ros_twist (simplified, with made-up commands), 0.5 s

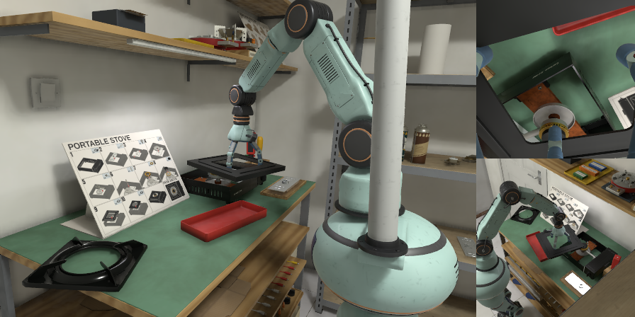R 449 -181 163, 0 -1 -100, 88 47 0, 133, tips 0 -75 146, 64 36 147, -65 36 147. Base. Camera -96 848 443, 46 -86 -22, -88 -48 4

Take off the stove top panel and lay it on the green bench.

twist: {linear: {x: -0.077, y: 0.256, z: -0.040}, angular: {x: 0.01, y: 0.00, z: -0.45}}
gripper: {position: 0.142}
thumb: {thumb_x: 0.000, thumb_y: 0.000, thumb_z: 0.000}
index: {index_x: 0.000, index_y: 0.000, index_z: 0.000}
middle: {middle_x: 0.000, middle_y: 0.000, middle_z: 0.000}
cmd_vel: {linear: {x: 0.000, y: 0.000}, angular: {z: 0.000}}
